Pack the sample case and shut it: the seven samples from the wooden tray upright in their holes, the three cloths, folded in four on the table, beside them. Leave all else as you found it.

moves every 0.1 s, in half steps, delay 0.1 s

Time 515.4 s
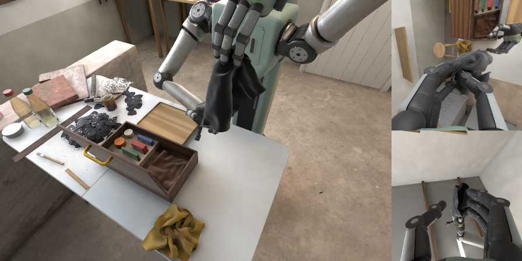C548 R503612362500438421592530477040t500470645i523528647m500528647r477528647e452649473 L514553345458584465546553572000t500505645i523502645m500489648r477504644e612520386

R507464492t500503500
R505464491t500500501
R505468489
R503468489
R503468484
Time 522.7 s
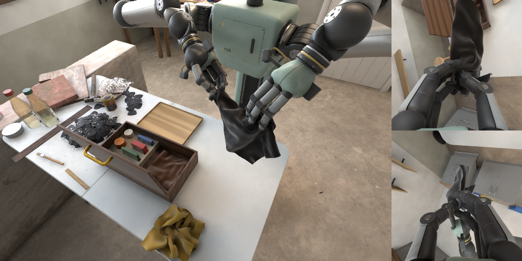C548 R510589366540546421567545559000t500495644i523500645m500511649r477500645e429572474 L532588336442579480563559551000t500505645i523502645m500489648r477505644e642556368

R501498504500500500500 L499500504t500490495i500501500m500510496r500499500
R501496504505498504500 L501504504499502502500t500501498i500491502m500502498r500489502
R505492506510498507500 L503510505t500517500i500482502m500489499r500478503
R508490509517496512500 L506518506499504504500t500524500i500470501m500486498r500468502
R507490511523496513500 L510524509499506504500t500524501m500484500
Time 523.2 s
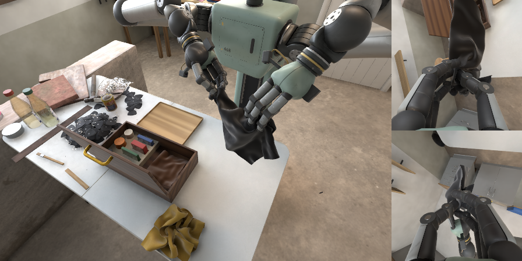C548 R511588366539550423565544562000t500495644i523500645m500511649r477500645e430569473 L532589336441578481563560550003t500508644i523496646m500487647r477496646e643558368

R509490511524496516500e534440479 L512524510498506506500i500483500m500488500r500484500
R508490509523496515500e538440478 L511522512498508506500t500508500
R508490509523494515500 L511520512499508504500
R507490511523494515500 L511520512499506504500
R507490511524496516500 L513520512498508506500
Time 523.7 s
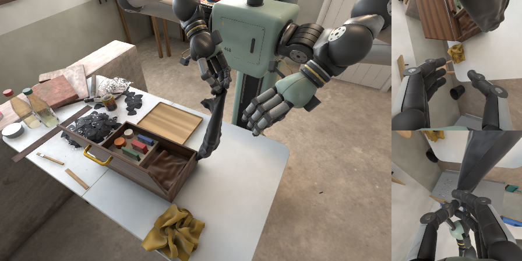C548 R513587368534570437556538573000t500495644i523500645m500512649r477500645e439554467 L535596338436575484563563546043t500531645i523471646m500470647r477471647e648567368

R509492511524496516500 L517518513498510506500
R511492512523494515500e558444482 L521516515498510508500
R509492511523496515500e561438491 L522516517496512507500
R507492511521496515500e565440493 L522516517494514506500
R506494506517496512500e558454495 L524518518493514508500
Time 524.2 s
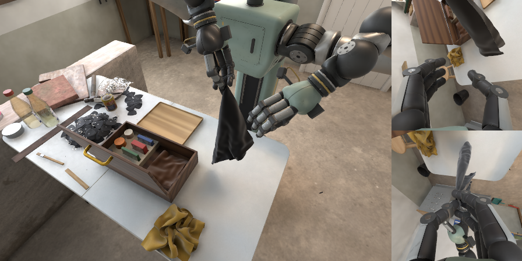C548 R515585371525586456548529583000t500496644i523500645m500512649r477500645e454539462 L540601341431571488563568538044t500531645i523470646m500470647r477471647e655579371

Re535476496 L524522516494514513500
L527522514493516515500
L526522516492518514500
L528524517492518514500
L531524516492518514500
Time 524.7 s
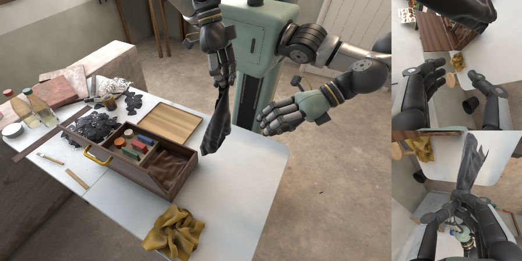C548 R515584372521591463545524586000t500496644i523500645m500512649r477500645e461533462 L546607345422562494559577525044t500531645i523470646m500470647r477471647e662597378

R501498504 L531526516492518514500
L531526516492518514500
L533528516492518514500
L535528517491518516500
L535530517491518516500
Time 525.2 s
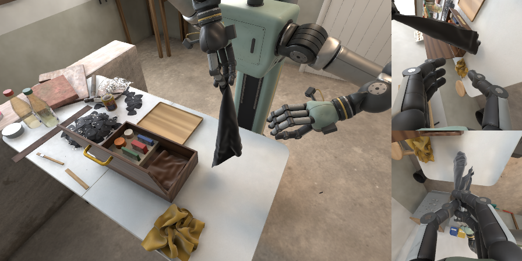C548 R515584372521591463545525586000t500496644i523500645m500512649r477500645e461533462 L555614349413550504550586509044t500531645i523470646m500470647r477471647e667615389

L537530517492518514500
L535530517492516512500
L528522513495514511500
L520516510496510507500
L510508507497504503500
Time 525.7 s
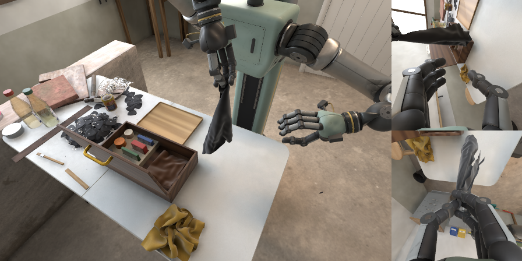C548 R515584372521591463545525586000t500496644i523500645m500512649r477500645e461533462 L564622353409539514538592495044t500531645i523470646m500470647r477471647e669624400

hold
hold
hold
hold
hold
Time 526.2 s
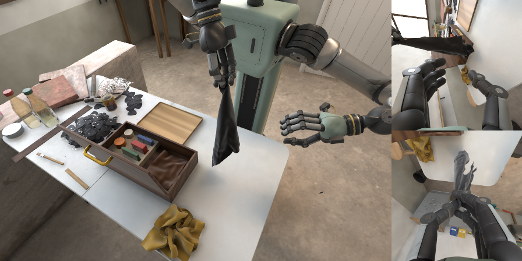C548 R515584372521591463545525586000t500496644i523500645m500512649r477500645e461533462 L565623354409537515537593494044t500531645i523470646m500470647r477471647e670624402

hold
hold
hold
hold
hold
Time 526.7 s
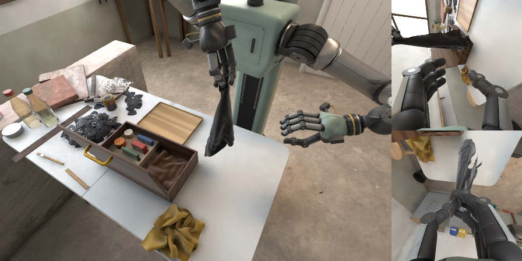C548 R515584372521591463545525586000t500496644i523500645m500512649r477500645e461533462 L565623354409537515537593494044t500531645i523470646m500470647r477471647e670624402

hold
hold
hold
hold
hold
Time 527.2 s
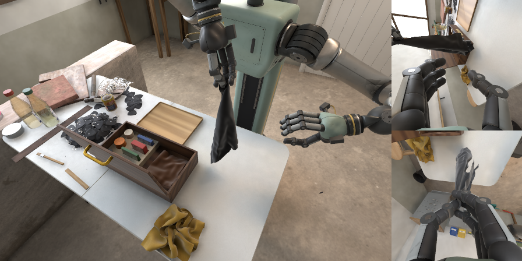C548 R515584372521591463545525586000t500496644i523500645m500512649r477500645e461533462 L565623354409537515537593494044t500531645i523470646m500470647r477471647e670624402

hold
hold
hold
hold
hold
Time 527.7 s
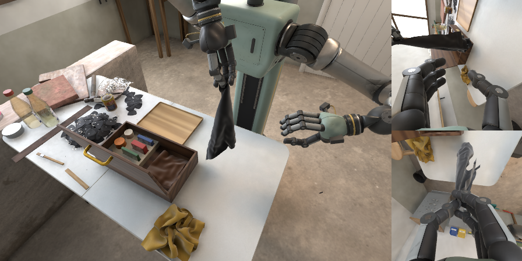C548 R515584372521591463545525586000t500496644i523500645m500512649r477500645e461533462 L565623354409537515537593494044t500531645i523470646m500470647r477471647e670624402

hold
hold
hold
hold
hold
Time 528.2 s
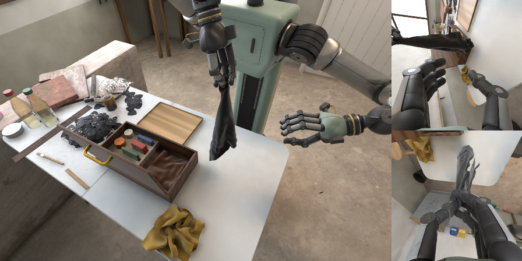C548 R515584372521591463545525586000t500496644i523500645m500512649r477500645e461533462 L565623354409537515537593494044t500531645i523470646m500470647r477471647e670624402

hold
hold
hold
hold
hold
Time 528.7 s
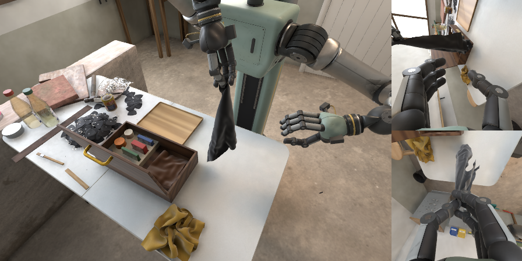C548 R515584372521591463545525586000t500496644i523500645m500512649r477500645e461533462 L565623354409537515537593494044t500531645i523470646m500470647r477471647e670624402

hold
hold
hold
hold
hold
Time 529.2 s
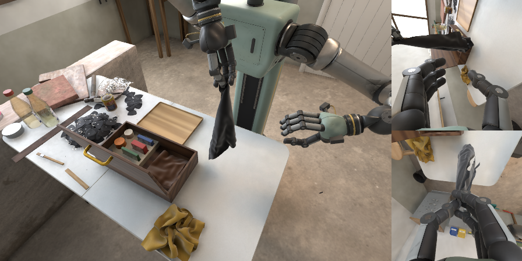C548 R515584372521591463545525586000t500496644i523500645m500512649r477500645e461533462 L565623354409537515537593494044t500531645i523470646m500470647r477471647e670624402

hold
hold
hold
hold
hold
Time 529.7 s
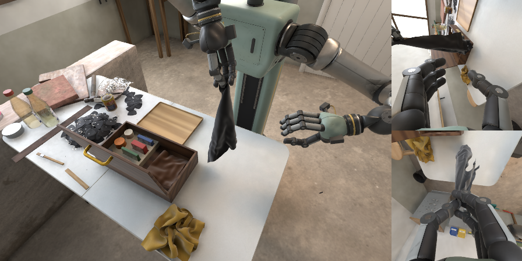C548 R515584372521591463545525586000t500496644i523500645m500512649r477500645e461533462 L565623354409537515537593494044t500531645i523470646m500470647r477471647e670624402

hold
hold
hold
hold
hold
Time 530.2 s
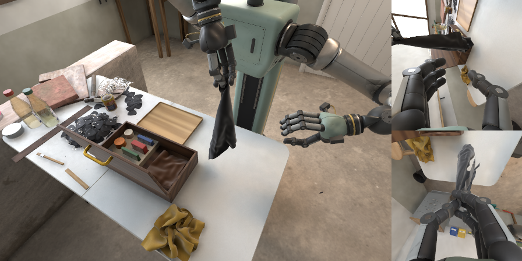C548 R515584372521591463545525586000t500496644i523500645m500512649r477500645e461533462 L565623354409537515537593494044t500531645i523470646m500470647r477471647e670624402

hold
hold
hold
hold
hold
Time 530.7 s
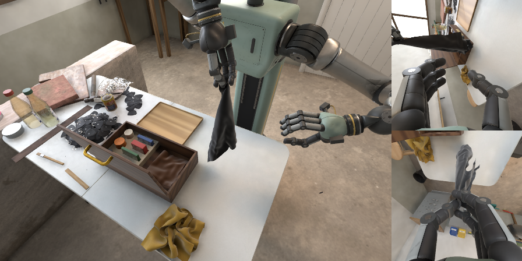C548 R515584372521591463545525586000t500496644i523500645m500512649r477500645e461533462 L565623354409537515537593494044t500531645i523470646m500470647r477471647e670624402

hold
hold
hold
hold
hold
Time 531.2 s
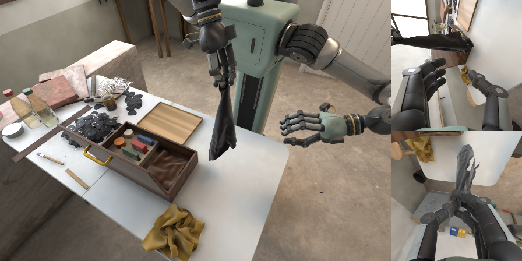C548 R515584372521591463545525586000t500496644i523500645m500512649r477500645e461533462 L565623354409537515537593494044t500531645i523470646m500470647r477471647e670624402

hold
hold
hold
hold
hold
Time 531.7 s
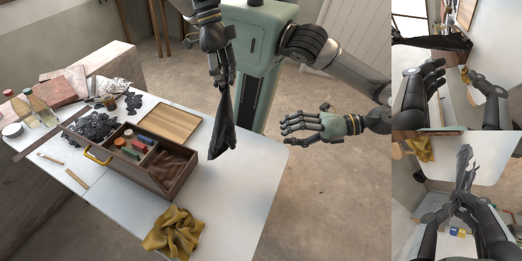C548 R515584372521591463545525586000t500496644i523500645m500512649r477500645e461533462 L565623354409537515537593494044t500531645i523470646m500470647r477471647e670624402

L499498502e510478501
Le519462506
Le520456508
Le519456508
Le520446510
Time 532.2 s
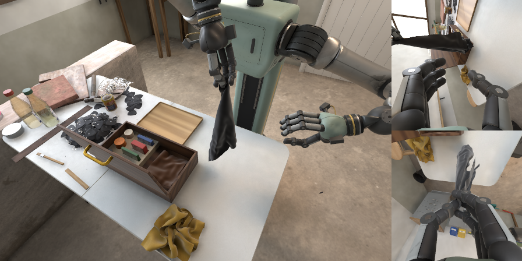C548 R515584372521591463545525586000t500496644i523500645m500512649r477500645e461533462 L565623354409538516537593494044t500531645i523470646m500470647r477471647e672619403

Le527430514
Le533412521
L498498506500502500500e523422513
Le511450503
L499498502e508462502
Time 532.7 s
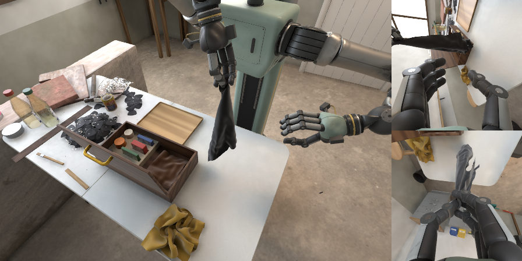C548 R515584372521590463545525586000t500496644i523500645m500512649r477500645e461533462 L565623354409537516537593494044t500531645i523470646m500470647r477471647e677606406

Le507462504
Le507456504
Le505456504
Le504460501
Le502462501
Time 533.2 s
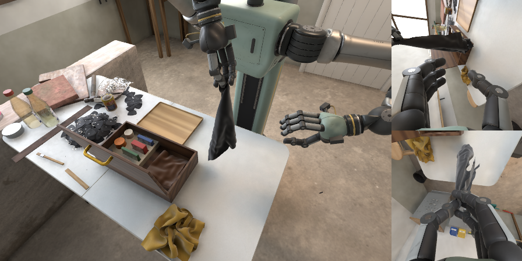C548 R515584372521591463545525586000t500496644i523500645m500512649r477500645e461533462 L565623354409537516537593494044t500531645i523470646m500470647r477471647e679595407

Le502460501
Le500458500
Le496454499
L499498504e496454499
Le491458495
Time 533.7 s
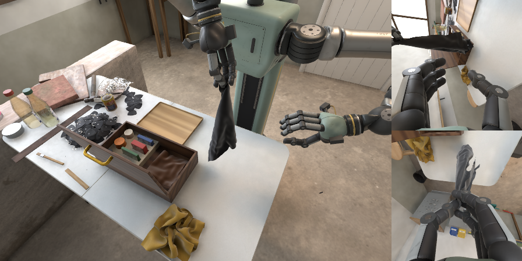C548 R515585372521591463545525586000t500496644i523500645m500512649r477500645e461533462 L565623354409537516537593494044t500531645i523470646m500470647r477471647e679583408

Le491456495
Le491458495
Le488462492
Le486458492
Le484456491
